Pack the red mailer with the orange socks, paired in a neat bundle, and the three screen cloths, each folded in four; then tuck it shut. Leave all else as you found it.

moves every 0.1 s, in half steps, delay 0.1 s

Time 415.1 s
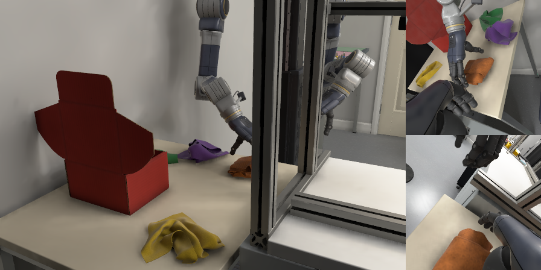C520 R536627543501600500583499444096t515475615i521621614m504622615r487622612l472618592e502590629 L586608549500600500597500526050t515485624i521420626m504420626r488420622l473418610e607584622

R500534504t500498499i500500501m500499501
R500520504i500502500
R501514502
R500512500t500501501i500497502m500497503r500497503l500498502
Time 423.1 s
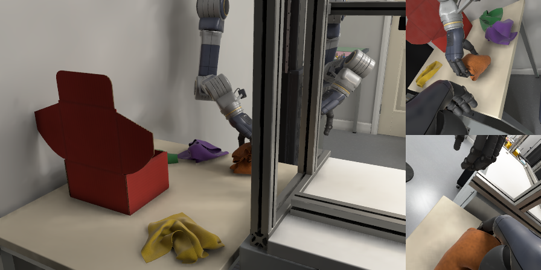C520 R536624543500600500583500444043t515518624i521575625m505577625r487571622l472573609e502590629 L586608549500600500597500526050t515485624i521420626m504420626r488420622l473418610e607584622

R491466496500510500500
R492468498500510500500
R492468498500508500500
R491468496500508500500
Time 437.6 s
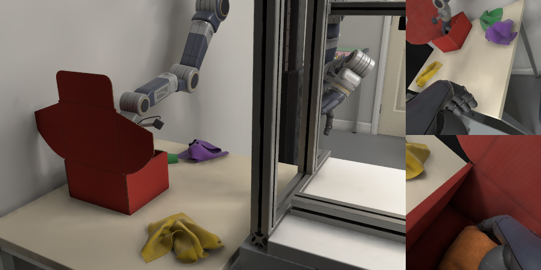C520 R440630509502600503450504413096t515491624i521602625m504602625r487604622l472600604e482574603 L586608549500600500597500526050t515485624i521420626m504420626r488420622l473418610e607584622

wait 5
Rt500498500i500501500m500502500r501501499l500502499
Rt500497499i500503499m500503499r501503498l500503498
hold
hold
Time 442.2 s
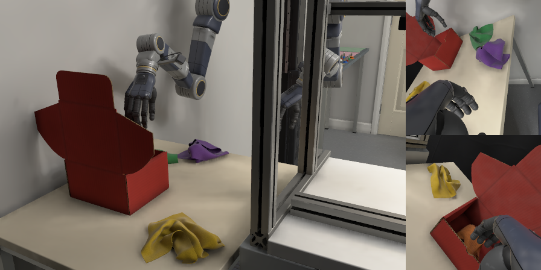C520 R458592540499600500481500402062t515508624i521585625m504586625r487587622l472586609e488586622 L562605560500600500599500517038t515479624i521427626m504426625r488425622l473423610e617580627

R534506568504482500500t500504500m500499500r500495500l500497500 L469502518498504501500t500501500i500499500r500501500
R534508568504480500500i500497500m500497500r500497500 L470502517498504501500i500501500
R533508566503480498500t500502500i500498500m500499500r500496500l500497500 L471500518500504500500i500501500l500501500
R533506566502482499500t500507500i500496500m500498500 L470500517500504500500t500496500i500503500m500501500
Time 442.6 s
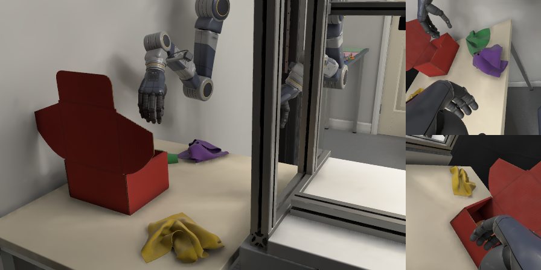C520 R466593555499600502495502400054t515513624i521581625m504582625r487581622l472582609e495590631 L554606564500600500599500514038t515480624i521426625m504427625r488426622l473424610e619581624

R534506568503482501500t500500501i500499500r500497500l500497500 L470502517t500499500i500501500r500501500
R534508568504482500500t500504500i500497500m500498500r500498500 L470502517501504502500t500497500i500502500m500501500
R533508566503482498500i500497500m500497500r500497500l500497500 L470500517t500501500l500501500
R533508566503482498500t500504500i500496500m500495500 L470500517500504500500i501500500
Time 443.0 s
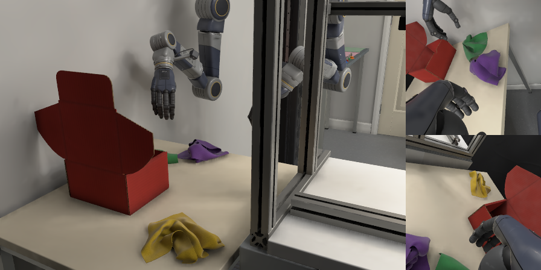C520 R473595570499600503509503400048t515515625i521578625m504580625r487577622l472579609e503592639 L548606567500600500599500511035t515478624i521428625m504427625r488427622l473425610e620582621

R533506562503482501500t500502500i500499500m500499500 L473502517500504500500t500501500i500499500
R520502539t500506499i500497500m500499500 L485500511
R508500514502496499500t500502500i500499500
R501500502t500499500m500498500
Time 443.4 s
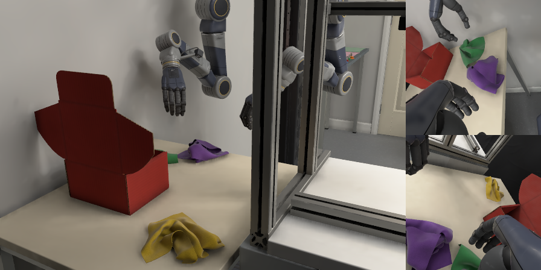C520 R478596582498600504520504402041t515520624i521575625m504577625r487575622l472577609e512592646 L542607570501600500600499509035t515479624i521428625m504428625r488427622l472425610e620584617

hold
L501500502
hold
R503508501500494500500
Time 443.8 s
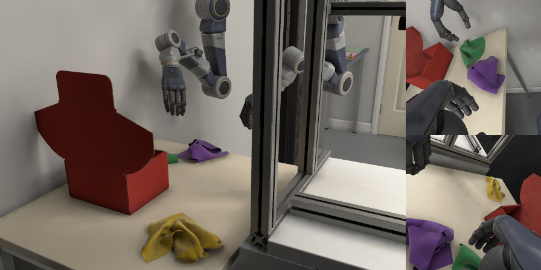C520 R478596582499600505521505402040t515520624i521574625m504575625r487575622l472577609e512592645 L542606570500600500600500509036t515479624i521428625m504428625r488427622l472425610e620584618

R501522497497482499500
R499530494496474497500t500501500m500499500r500499500l500499500
R499532494496472497500
R499534494495470498500
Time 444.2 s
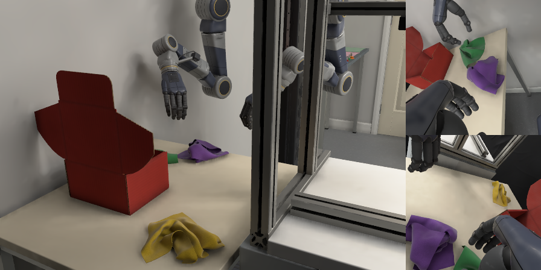C520 R478600581499600504532504405040t515519624i521574625m504574625r487575622l472577609e512592645 L542606570500600500600500509036t515479624i521428625m504428625r488427622l472425610e620584618

R499534494495470498500
R497532495495470498500i500499500m500499500
R497532495496472497500
R500534496496472497500
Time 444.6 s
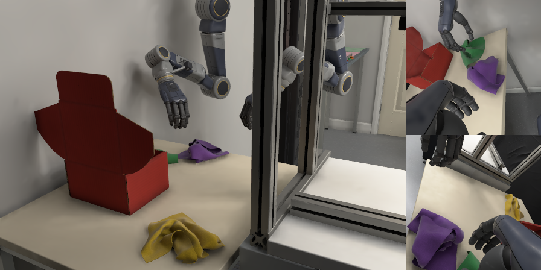C520 R478608579500600500553500415039t515520624i521574625m504574625r488574622l472576609e510592644 L542606570500600500600500509036t515479624i521428625m504428625r488427622l472425610e620584618

R502534495496470497500
R500534496496476497500
R501536497497484499500
R502538499497490499500
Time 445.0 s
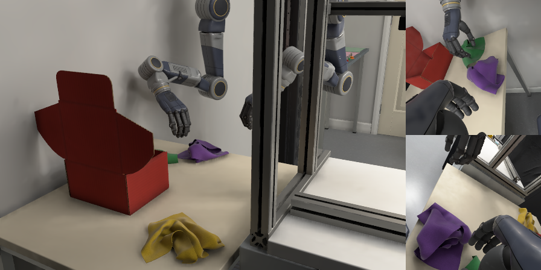C520 R477616578503600498569497428038t515520624i521573625m504573625r488574622l472576609e507592642 L542606570500600500600500509036t515479624i521428625m504428625r488427622l472425610e620584618

R503540498497490499500
R503540498497490499500
R503540498499492498500
R502530499499494498500
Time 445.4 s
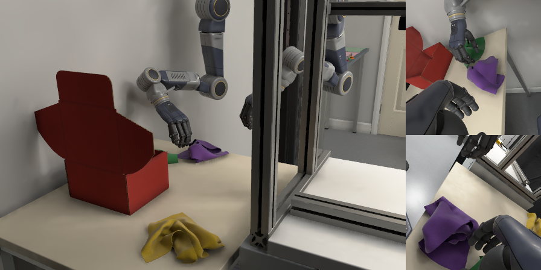C520 R478625577504600496575495434038t515520624i521573625m504573625r488574622l472576609e508592643 L542606570500600500600500509036t515479624i521428625m504428625r488427622l472425610e620584618

R500514500
hold
hold
R503510501501500502500
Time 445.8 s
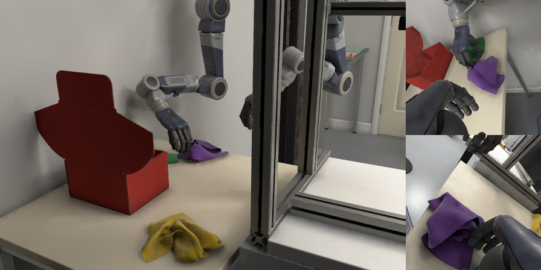C520 R478629576505600496576494436038t515520624i521573625m504573625r488574622l472576609e508592642 L542606570500600500600500509036t515479624i521428625m504428625r488427622l472425610e620584618

R503522501
R503522501501500502500
R501512502
R501508502
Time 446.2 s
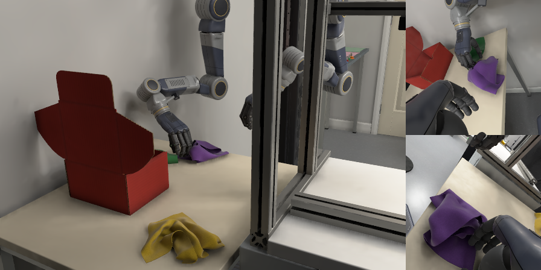C520 R478632576504600497576495436038t515520624i521573625m504573625r488574622l472576609e508592643 L542606570500600500600500509036t515479624i521428625m504428625r488427622l472425610e620584618

R501508502
hold
Rt500502500i500498500m500498500r500497500l500497500
Rt500504500m500499500r500493500l500493500
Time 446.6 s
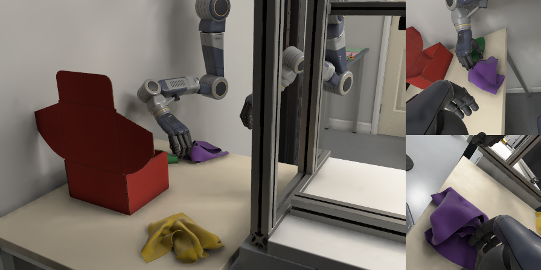C520 R478633577503600497576496436037t515521624i521573625m504573625r487574622l472576609e508592643 L542606570500600500600500509036t515479624i521428625m504428625r488427622l472425610e620584618

R504504500499500498500t501508499i500496499m500498500
R505504497t501511498i500495499m500498499
R507506496t500508499i500497500m500498500r500498500l500498500
R506504499498500497500t500507499i500496500m500498500r500498500l500498500
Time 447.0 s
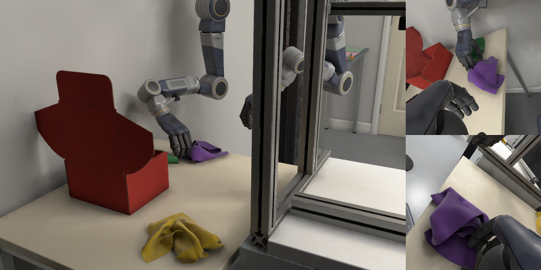C520 R478633576503600497576495435029t516526624i521569625m504571625r488568622l472570609e508592643 L542607570500600500600500509036t515479624i521428625m504428625r488427622l472425610e620584618

R506502499t500506499i500496499m500497500r500498500l500497500
R506502499t500507499i500496499m500497500r500497500
R505502497497500499500i500497499m500497499r500497500l500497500
R505502497496500497500t500503500i500498500m500497500r500497500
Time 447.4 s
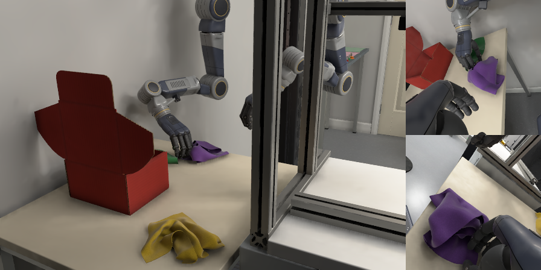C520 R479634576505600496576494435017t516533622i521564624m504567625r488565622l472567609e508592643 L542607570500600500600500509036t515479624i521428625m504428625r488427622l472425610e620584618

R506502499t500503500i500498500l501497500
R506502499498500497500i500498500m500498500r500498500
Rt500503499i500497500m500498500r500498500l500497500
R504502500496500497500t500503499m500498500r500497500
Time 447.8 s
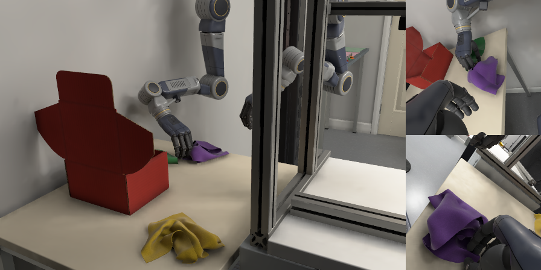C520 R480634575506600495576492436011t516537622i521561624m504564624r488562622l473564609e508592643 L542606570500600500600500509036t515479624i521428625m504428625r488427622l472425610e620584618

R504502500496500497500i500498500m500498500l500498500
R504500500497500495500t500502500i500498500m500498500
R503500498497500495500r500499500l500499500
Rt500502500i500498500m500498500r500499500l500499500
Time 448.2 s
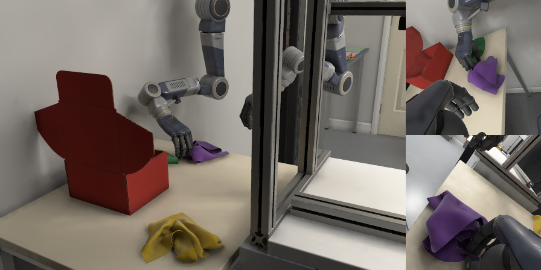C520 R480634574509599493576489436006t516540621i521559624m504562624r488559622l472561609e509592643 L542606570500600500600500509036t515479624i521428625m504428625r488427622l472425610e620584618

Rt500502500r500498500l500498500
R503500501i500498500m500498500r500498500
Rt500502500r500498500l500498500
Ri500497500m500498500r500498500l500498500
Rt500503499i500497499r500498500l500498500
Rm500498500
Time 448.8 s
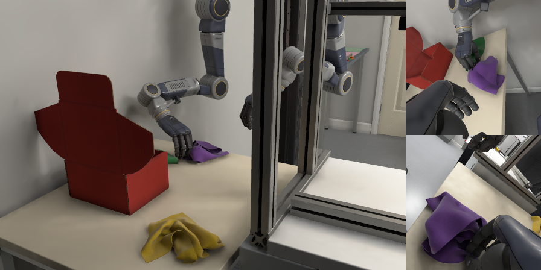C520 R481634574510599492576487436001t516541622i521556625m504559624r488556622l472558609e509592643 L542606570500600500600500509036t515479624i521428625m504428625r488427622l472425610e620584618

Rt500504499i500497499r500499500l500499500
Rr500499500
R501500502
R499494503i500496499m500499499r500499500l500499500
R499486503
R498482501t501504499m500498500
R498482501
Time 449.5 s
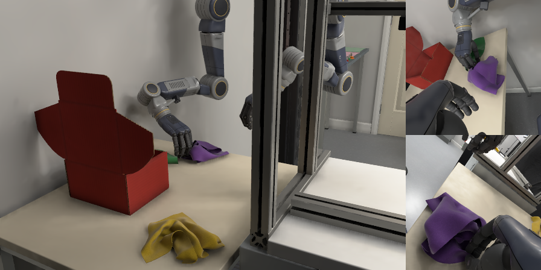C520 R481633574510599492576487436000t516541622i521556625m504557624r488554622l472556609e508592643 L542607570500600500600500509036t515479624i521428625m504428625r488427622l472425610e620584618

R499482503l500499500
R499484503t500505498m500498499r500499500
R499490503i499495499
hold
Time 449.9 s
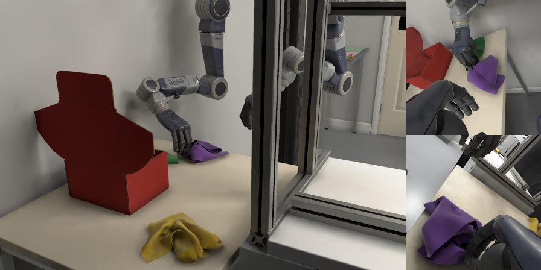C520 R480629575510599492576487436000t516541622i521556625m504557625r488554622l472555609e508592643 L542606570500600500600500509036t515479624i521428625m504428625r488427622l472425610e620584618

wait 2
Rr500499500l500499500
hold
R502490499500502500500
R503474494500506500500
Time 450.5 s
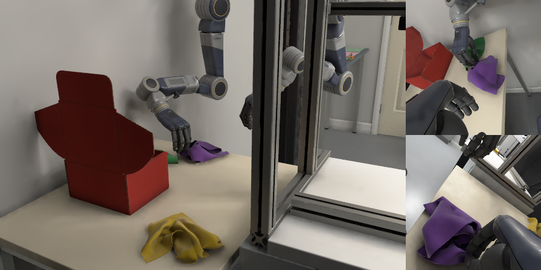C520 R480629575510599492576487436000t515541622i520555625m504556624r488552622l472554609e508592643 L542606570500600500600500509036t515479624i521428625m504428625r488427622l472425610e620584618

R507462492500510500500
R507460492500512500500
R507460492500512500500
R504460491500512500500
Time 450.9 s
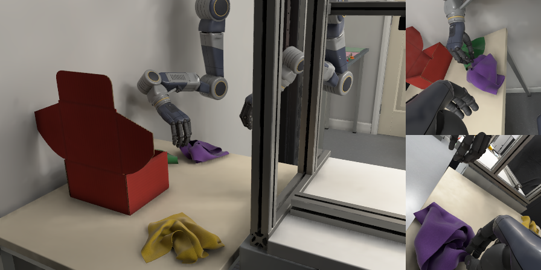C520 R481622573509599491571487431000t515541622i520555625m504556624r488552622l472554609e508592643 L542606570500600500600500509036t515479624i521428625m504428625r488427622l472425610e620584618

R506460490500512500500
R507460487500510500500
R507460484498512501500
R508460482498514501500
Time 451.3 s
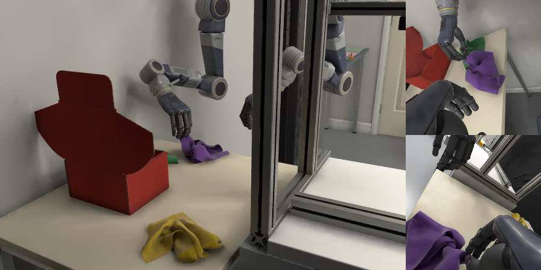C520 R482613570508599491565487425000t515541622i520555625m504556624r488552622l472554609e507592642 L542606570500600500600500509036t515479624i521428625m504428625r488427622l472425610e620584618

R512462480499514498500
R511462475497514499500
R510462474497516499500
R511460475497516499500
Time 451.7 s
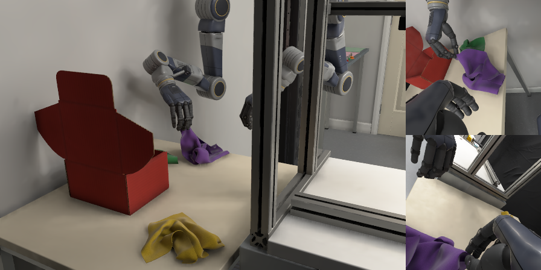C520 R483605565507599489557486419000t515541622i520555625m504556624r488552622l472554609e506592641 L542606570500600500600500509036t515479624i521428625m504428625r488427622l472425610e620584618

R511460475496516497500
R513462474497516499500
R512462473497514499500
R512460473497514499500
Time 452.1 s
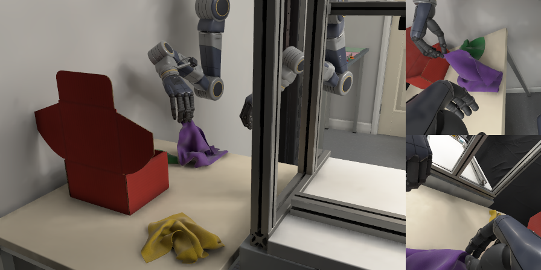C520 R486596559507599486546485413000t515541622i520555625m504556624r488552622l472554609e504592639 L542606570500600500600500509036t515479624i521428625m504428625r488427622l472425610e620584618

R511460475497516499500
R511462475497516499500
R510470481497512499500
R505484493
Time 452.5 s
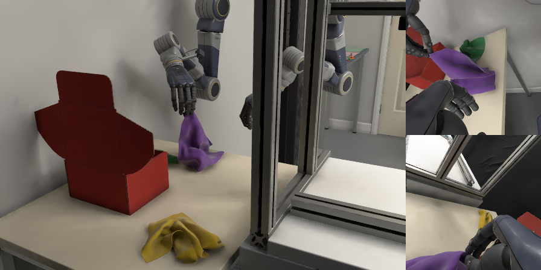C520 R488588553506599484536483408000t515541622i520555625m504556624r488552622l472554609e500591635 L542607570500600500600500509036t515479624i521428625m504428625r488427622l472425610e620584618

hold
hold
R501500502
hold
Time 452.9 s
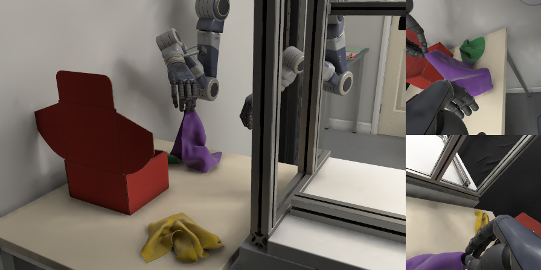C520 R488586552506598483534482407000t515541622i520555625m504556624r488552622l472554609e500591634 L542606570500600500600500509036t515479624i521428625m504428625r488427622l472425610e620584618

hold
hold
hold
hold
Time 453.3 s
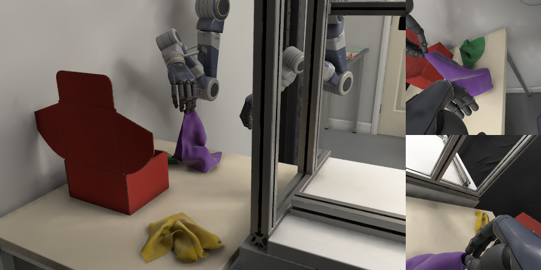C520 R488586552506598483534482407000t515541622i520555625m504556624r488552622l472554609e500591634 L542606570500600500600500509036t515479624i521428625m504428625r488427622l472425610e620584618

R503492496500502500500 L501496493507494508500
R503484489499504498500 L501494486514486517500i500499500r500499500l500499500
R504480486497504499500 L503494485518482520500
R504480486497504499500 L503494485519482517500t500501500m500499500
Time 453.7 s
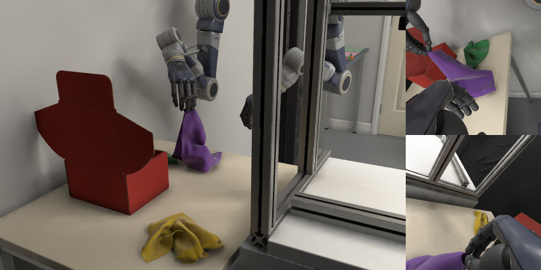C520 R489585550506598483532482407000t515541622i520555625m504556624r488552622l472554609e499591633 L542606568494600505599505514036t515479624i521428625m504428625r488427622l472425610e619583620

R505480488498504501500 L503494485519484517500
R505482488498504501500 L503494485518484520500i500499500l500499500
R504482486497504499500 L501494486518484520500
R502480487497504499500e482494489 L501494486519482517500t500501500m500499500r500499500
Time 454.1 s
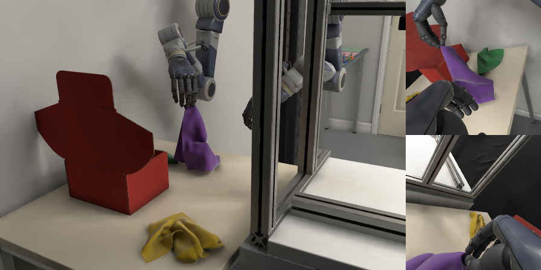C520 R489581547505598481529481406000t515541622i520555625m504556624r488552622l472554609e496590630 L542604565479596518595516528037t515479624i521427625m504427625r488426622l472424610e616582623

R503480489497504499500 L503494485519482517500
R503480489497504499500 L503494485518484520500t500501500i500499500m500499500l500499500
R505482488497504499500 L502494487518484520500
R504482486497504499500 L502496487519482517500t500501500m500499500r500499500
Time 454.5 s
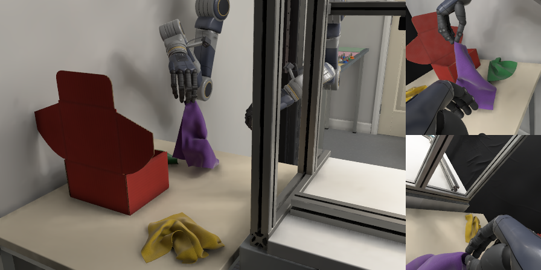C520 R490577544505598479526479406000t515541622i520555625m504556624r488552622l472554609e493589627 L541603562463589527588524542039t515480624i521426625m504426625r488426622l472424610e613582625

R504480486497504499500 L502496487519482517500
R505480488497504499500 L503496485517484518500t500501500i500499500r500499500l500499500
R505482488498504501500 L503496485517484518500
R504482486498504501500 L502496487517484518500t500501500m500499500r500499500
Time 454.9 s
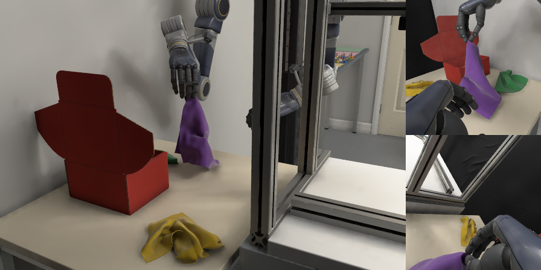C520 R490573541505597477523477406000t515541622i520555625m504556624r488552622l472554609e491587624 L541602559448579533578528556040t515481624i521425625m504425625r488425622l472423610e611581627

R502480487497504499500 L502496487520484519500
R503482489497504499500 L502496487520482519500t500501500i500499500r500499500l500499500
R503482489497504499500 L500496488517482518500
R505480488497504499500 L500496488517484518500t500502500m500499500r500499500e483496510
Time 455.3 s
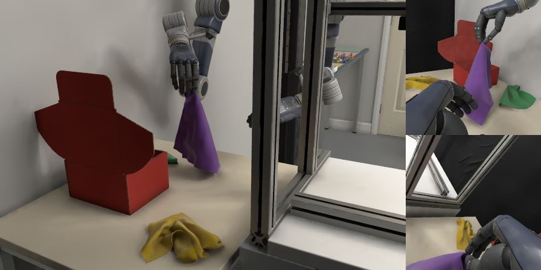C520 R491569538505597476520475405000t515541622i520555625m504556624r488552622l472554609e490586620 L541600556433565536565529570042t515482624i521424626m504424625r488424622l472422610e609580629

R505480488497504499500 L500496488520484519500
R504482486498504501500 L502496487520484519500i500499500r500499500l500499500
R504482486498504501500 L500496488517484518500
R505480488497504499500 L500496488517482518500m500499500r500499500l500499500e503494510
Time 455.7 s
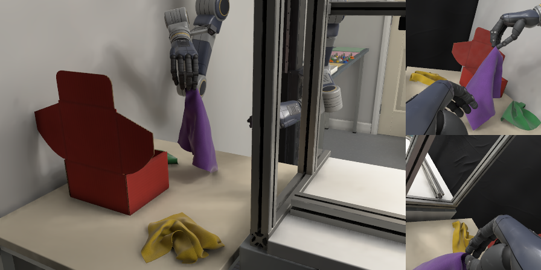C520 R491565534504597474517474405000t515541622i520555625m504556624r488552622l472554609e488584617 L540599553421550535552527581045t515483624i521424626m504423625r488423622l472421610e605579631

R503480489497504499500 L501496490519482517500e512494509
R503480489497504499500 L501496490519484517500t500501500i500499500r500499500l500499500e508494509
R505482488497504499500 L500496488517484518500e507494508
R504482486497504499500 L500496488518482520500t500501500i500499500m500499500r500499500l500499500e505492509
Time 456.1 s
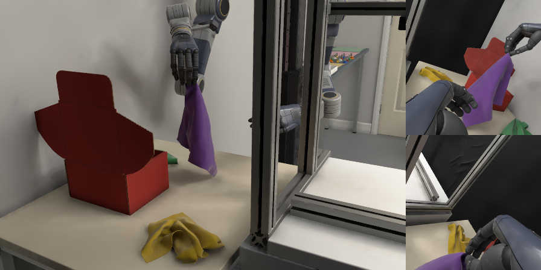C520 R492561531504596473514473405000t515541622i520555625m504556624r488552622l472554609e487582613 L540598550411534530538521590046t515483624i521423625m504422625r488422622l472420610e606578633

R504480486497504499500 L501496490520482519500e505492509
R503480489497504499500 L501498490519484517500t500501500i500499500r500499500l500499500e503492510
R503482489498504501500 L499496489517484518500e505494509
R505482488498504501500 L499496489517482518500t500501500i500499500m500499500r500499500l500499500e501494511
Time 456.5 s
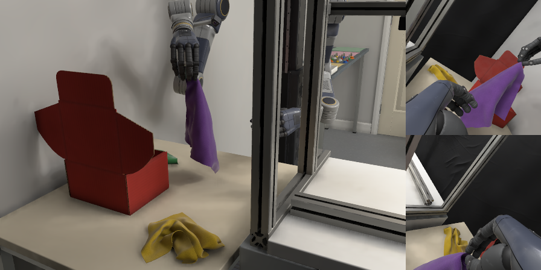C520 R493557528504596471511471405000t515541622i520555625m504556624r488552622l472554609e486580609 L539596547404517521524512596047t515484624i521422625m504422626r488421622l472419610e607576635

R505480488497504499500 L500496491517482518500e503492510
R503482489496504500500 L500496491517484518500e500492509
R501488493 L500498496510490510500
R502496499
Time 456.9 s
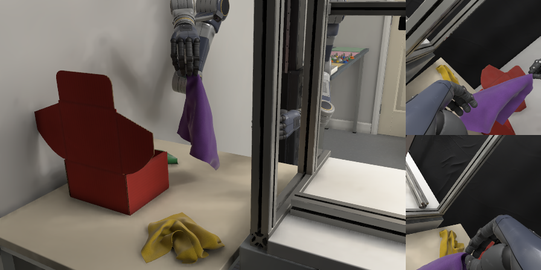C520 R493553525502595469508469405000t515541622i520555625m504556624r488552622l472554609e485578606 L539595544401502510510502599049t514485624i521421625m504421626r488420622l472419610e608575637

L501498502500500500500
hold
hold
hold
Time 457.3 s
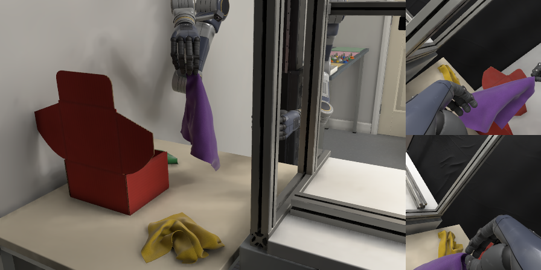C520 R493553525502595469508469405000t515541622i520555625m504556624r488552622l472554609e485577605 L539595543400500509509500600049t514485624i521421625m504421626r488420622l472419610e608575637

hold
hold
hold
hold
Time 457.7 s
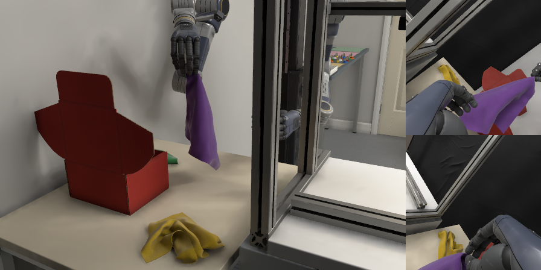C520 R493553525502595469508469405000t515541622i520555625m504556624r488552622l472554609e485577606 L539595543400500509509500600049t514485624i521421625m504421626r488420622l472419610e608575637

hold
hold
hold
hold
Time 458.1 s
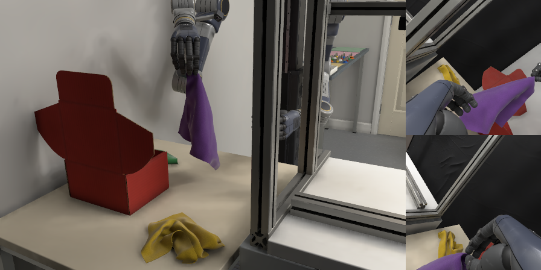C520 R493553525502595469508469405000t515541622i520555625m504556624r488552622l472554609e485577606 L539595543400500509509500600049t514485624i521421625m504421626r488420622l472419610e608575637

hold
hold
hold
hold
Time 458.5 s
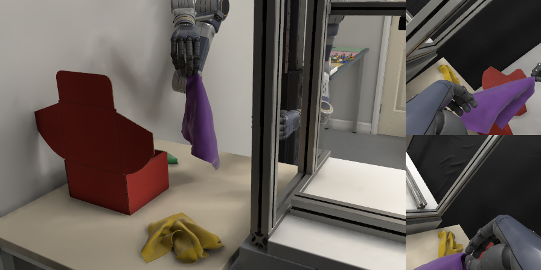C520 R493553525502595469508469405000t515541622i520555625m504556624r488552622l472554609e485577606 L539595543400500509509500600049t514485624i521421625m504421626r488420622l472419610e608575637

hold
hold
hold
hold
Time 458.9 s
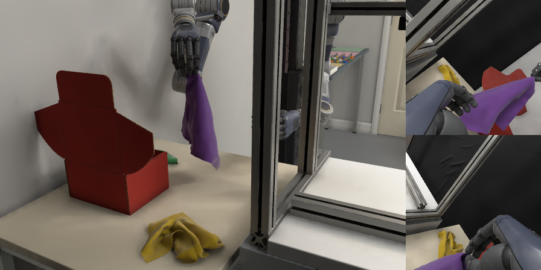C520 R493553525502595469508469405000t515541622i520555625m504556624r488552622l472554609e485577606 L539595543400500509509500600049t514485624i521421625m504421626r488420622l472419610e608575637

hold
hold
hold
hold
